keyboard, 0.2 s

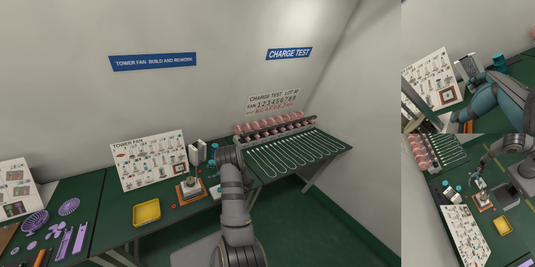R 50 660 498, -96 29 -2, -3 -1 100, 64, tips 13 1 105, 20 78 105, 5 78 105. Base. Camera 776, 0 60 80, 100 0 0

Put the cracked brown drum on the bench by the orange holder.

> a27 f1 s16 q8 x1
